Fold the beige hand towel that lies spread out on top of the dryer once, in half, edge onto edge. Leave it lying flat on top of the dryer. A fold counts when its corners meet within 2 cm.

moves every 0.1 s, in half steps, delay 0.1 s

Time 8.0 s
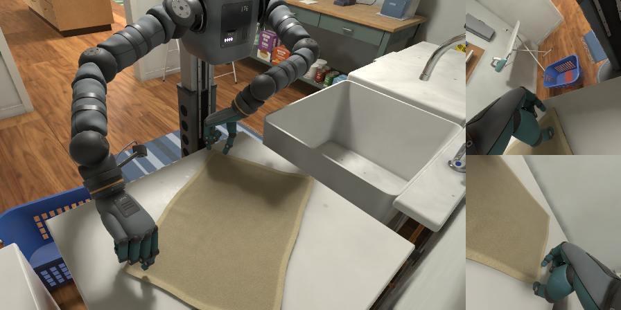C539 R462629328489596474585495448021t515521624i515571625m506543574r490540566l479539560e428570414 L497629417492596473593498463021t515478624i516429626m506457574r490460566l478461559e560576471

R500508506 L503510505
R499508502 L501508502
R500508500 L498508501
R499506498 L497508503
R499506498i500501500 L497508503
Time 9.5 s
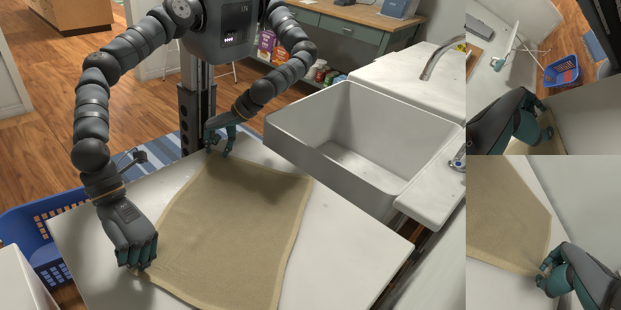C539 R462632327489596474585495448002t516535623i516560624m506543566r490540559l479540553e430572413 L497632417492596473593498463021t515478624i515428626m506457574r490460566l478461559e560577471

R501502504i500500501m500501500r500502500 L499504502
R501504504t500502500i500498500 L499504504t500495500i500507500
Lt501495500i501507500
Rt500504499i500496499 L501504502t501495500i501507500
Rt501505499i501495499 Lt501495500i501508500
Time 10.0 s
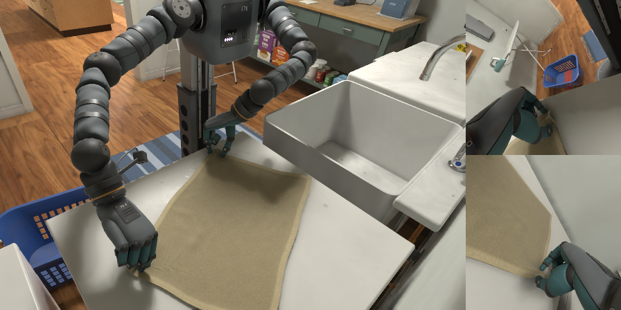C539 R462632327489596474585495448003t515534623i516560625m506544566r490542559l479541553e430572413 L497632417491596473593498463012t514473625i515435626m506457574r490460566l478461559e559577471

R501504504t501506499i501494498m500500499r500500499l500500499 Lt501495500i501509499
Rt501505499i501494498m500500498r500501498 Lt500495500i501509499
R499504504t500506499i501493498m500501498l500501498 Lt500494500i501509499
Rt500506498i501493498m500501498r499501498 Lt501494500i501507500
Rt500506498 Lt501494500i501507499
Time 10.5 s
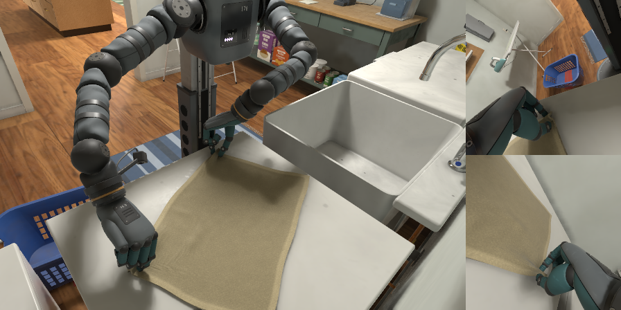C539 R462632327490596474585495448000t516538623i516557624m506545564r490543557l478542552e430572413 L497632417491596473593498463001t514467625i516444626m506457574r490460566l478461559e559577471

Rt500507498i501493498 Lt501493499i501508498
Rr500500499 Li501504499
Ri501493498 Lt501492498i501508498r500500499
Ri501492498 Lt502488496i502512496m500500498r500500497l501500498
Lt502485495i503516494m500500497
Lt502485495m500500497r500500497l501499497
Rt500508497i501492497 Lm500500497r500500497
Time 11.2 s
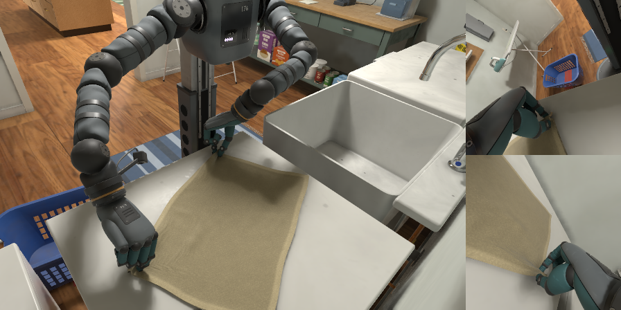C539 R462632327490596474585495448000t516537623i516556625m506545563r490543556l478542551e431572413 L497632417491596473593498463000t515464625i517447626m506457571r490460563l479460557e559577471

Lm500500497l501500498
R496502507 L500500506m500500497r500500497l500500498
R490492514 L494492515m500500497l500500498
R479482523 L483482524502500501500m500500497r500499497l500500498
R467470536501500498500t500507498i501493498 L469472537502500501500m500500497r500499497l500499498
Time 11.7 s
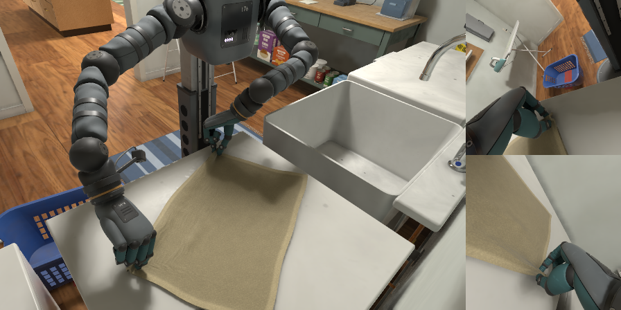C539 R460631328489596474585495448000t516538623i516556624m506545563r490543556l478542551e429572414 L496631419491596474593498463000t515464625i518447626m506457567r490460560l479460554e560577471

R458464546501500496500t500503499i500497499 L460468547502500499500m500500497l500499498
R455466550t500505499i501496499r500500501 L455470550502500499500m500499498r500499498l500499498
R454470547501500498500i501494498 L454472547m500499498
R455472541t500507498i501493498 L455474543502500501500m500499499r500499499l500499499e490484491
R459474534501500496500t500508497i501492497r500500499 L459476536502500501500m500499499r500499499e483482487
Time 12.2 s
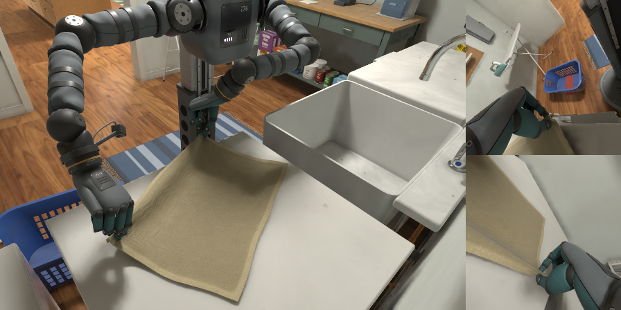C539 R448623340491596475585494447000t516537624i516556625m506545563r490543557l478542551e416556421 L484623430492597475593498463000t515464625i518447626m506456563r490459557l478459552e561574471

R465480528t500507498i501493498 L465480528502500501500r499498499e482486489
R474484520t500509497i501492497 L474486518502500501500
Rt500505499i501495499 L487494511
Rt500503499i500497499m500500501r500500501 L498498506
Rm500499502r500500502l501499501
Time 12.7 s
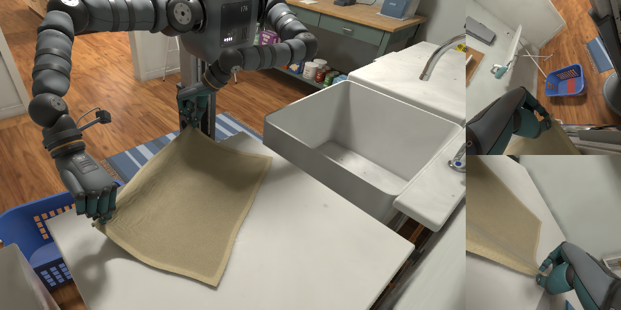C539 R441619344493597475585493448000t516537624i516556625m506545563r490543556l478542551e413546426 L477619435492597477593499463000t515464625i518447626m506455563r490457556l478458551e558571469

Rm500499503r500499502l501499502
R499498504r500499502
hold
Rm500500501l500500501
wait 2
R508490500 L508490500
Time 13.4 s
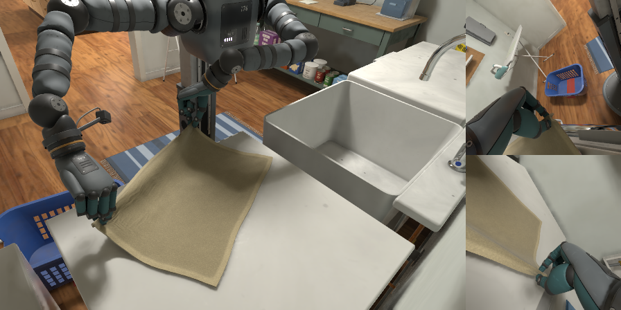C539 R441619344493597475585493447000t516537624i516556625m507544566r490542559l478541554e413546426 L477619435492597477593499463000t515464625i518447626m506455563r490457556l478458551e558571469

R522478496501500498500 L520478495
R538464490501500496500 L537464487502500499500
R554452484501500496500 L553450482
R566448481502500494500 L564446478502498499500e524460503
R570450478502500494500 L569452478504498499500e526454505
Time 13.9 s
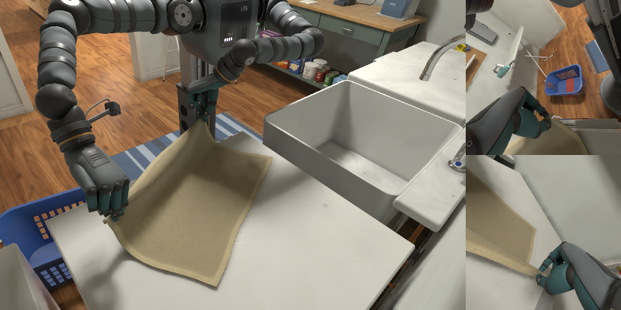C539 R453610340496597477585491448000t516537624i516556625m507544566r490542559l478541554e415548423 L488609430493597479593499464000t515464625i518447626m506455563r490457556l478458551e564565470

R569462476500500494500 L572464474504500499500e521458506
R568474473500502494500 L575476471504500499500e520468510
R575492471499504496500 L576496472e513490506
R578512472499502496500 L576518473502500499500e512510510
R573534477 L571538476502500499500e501524502
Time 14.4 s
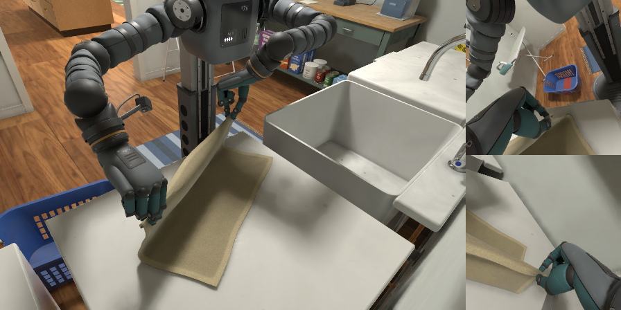C539 R474606332501598478583487446000t515537624i516556625m507544566r490542559l478541554e428570414 L509606422493598482593500464000t515464625i518447626m506455563r490457556l478458551e570559473

R564550480499500498500 L562552480502498499500e498530501
R548556484499500498500 L547558486502498499500e492528498
R532558490 L534558491e488526497
R520546495 L520546495
R513536499 L513536499
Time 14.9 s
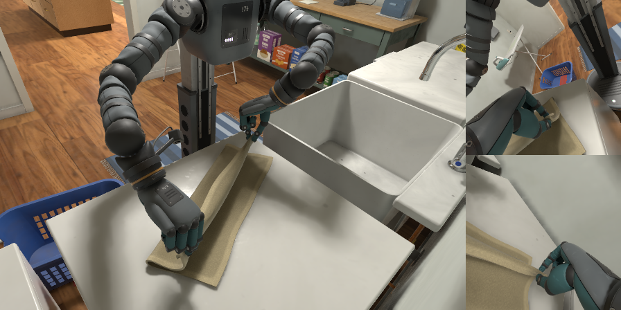C539 R486620327502598478583486446000t515537624i516556625m507544566r490542559l478541554e440578410 L521620418494599484594500465000t515464625i518447626m506455563r490457556l478458551e570567474

R505522504 L508522502
R503508505
hold
hold
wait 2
R498496506
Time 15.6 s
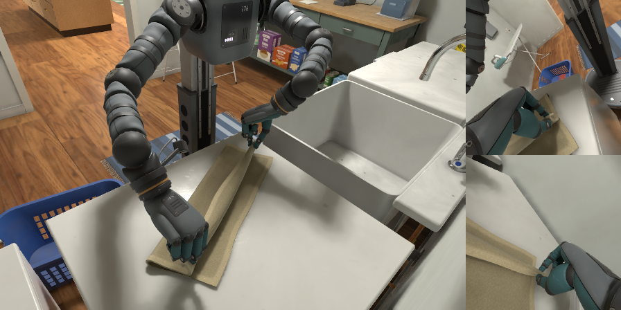C539 R487623327502597478583486446000t515537624i516556625m507544566r490542559l478541554e441579410 L522623417494598484594500465000t515464625i518447626m506455563r490457556l478458551e569568474

R500494508
hold
hold
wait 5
R501498504t500501500i500499500m500500501r500500501l501499501 L503500503500502500500t501489496i500511496m500500501r500500501l501501501
R505500504t500494501i500506501m500500502r500500502l500500502 L506502502t500500498i498498499m500501505r500502504
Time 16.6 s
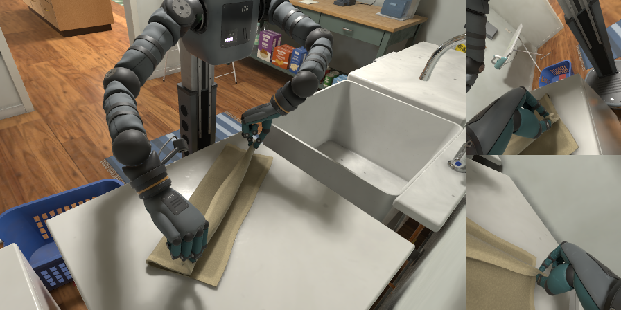C539 R487623327502597478583486446000t515537624i516556625m507544566r490542559l478541554e441579410 L522623417494598484594500465000t515464625i518447626m506455563r490457556l478458551e569568474

R510502501501502498500t500486501i499513501m500501504r500500504l501498503 L508502500499502498500t500511500i498484500m500501507r500503508l501503505
R515504500499502496500t500485500i499515500m500501504r500500504l501498503 L513502497497500495500t501514500i499481500m500503509r500502505l500502504
R519504497496500493500m500501503l501498503 L520504495496500493500t501515500i499481499m500502505r500500503l500501504
R524504494493500490500m500500502r500500502l500500502 L524506494495500488500t500507500i499491499m500501504r500500502l500500502
R529502494491500489500 L529504494494500486500t500502500i499498500
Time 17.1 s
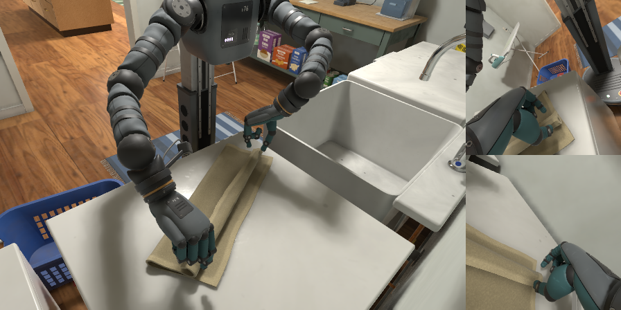C539 R490624326505597477582483446020t515523624i515571625m507545571r490541564l479538558e443581410 L525624416497598482593496464018t515477625i515430626m506458572r490460562l478461556e569568474

R533498495489500487500m500500501r500499501l500501501 L531498492494500484500i500501500m500499502r500500502l501500502
R526490495489500487500m500499501r500499501 L526492495494500484500r500500502
R517482499493500488500l500500501 L515482498493500488500
R507464504496500493500m499499501r500499501 L507466504496500493500l500500502
R501448513m499499501 L503450511l500500501
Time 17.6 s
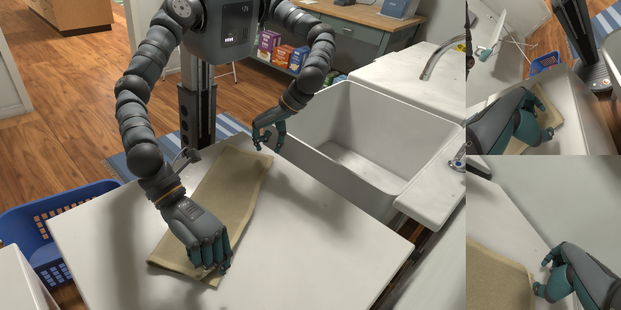C539 R498622323517594469579468448022t515521624i515573625m507544573r490540565l479539559e445583410 L533622413511597477592481464022t515479625i515428625m506457574r490460565l479461559e570563474

R492432527 L501434527e520464510
R490426543m500500501 L500426544e532456519
R486426558 L500428560
R485432568 L501436571
R484446572500500500500 L502448573
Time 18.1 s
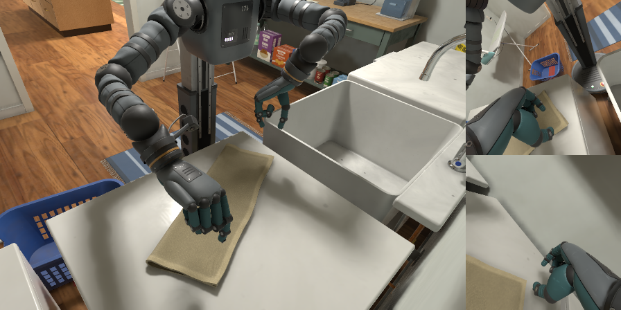C539 R496604333517593468579468448022t515521624i515573625m506543574r490540566l479539560e429574415 L533604423512596476591480464022t515479625i515428625m506457574r490460566l479461559e581553481

R486460567 L501460569
R490476551 L500476552e520484524
R495486534e476454512 L500488531
R498494516 L500496515
hold
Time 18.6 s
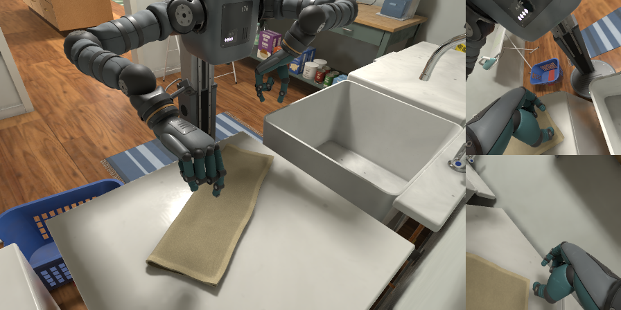C539 R493596346517593468579468448022t515521624i515573625m506544574r490540566l479539560e418560420 L533596437511597476591480464022t515479625i515428625m506457574r490460566l479461559e587549489

hold
R498498506
hold
hold
hold
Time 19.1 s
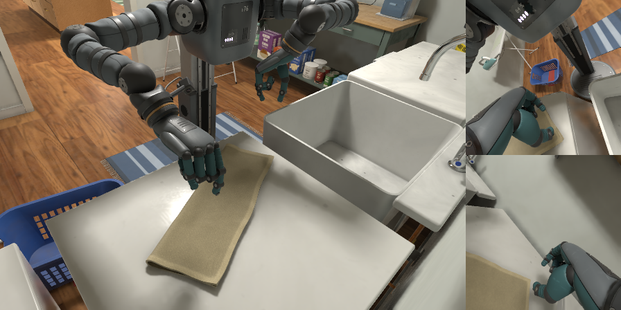C539 R493596346517593468579468448022t515521624i515573625m506544574r490540566l479539560e418560420 L533596437511597477591481464022t515479625i515428625m506457574r490460566l479461559e587549489

hold
hold
R497500503
hold
hold
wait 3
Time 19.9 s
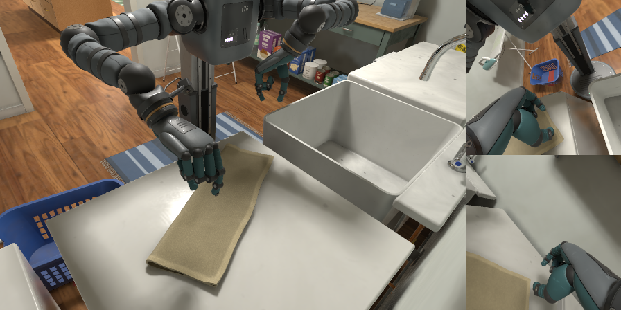C539 R493596346517593468579468448022t515521624i515573625m506544574r490540566l479539560e418560420 L533596437511597477591481464022t515479625i515428625m506457574r490460566l479461559e587549488

hold
hold
hold
hold
hold
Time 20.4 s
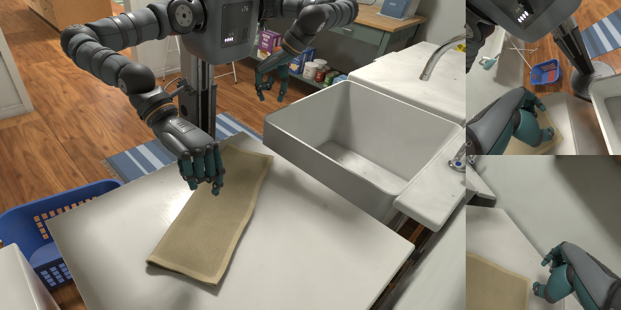C539 R493596346517593468579468448022t515521624i515573625m506544574r490540566l479539560e418560420 L533596437511597477591481464022t515479625i515428625m506457574r490460566l479461559e587549488

done
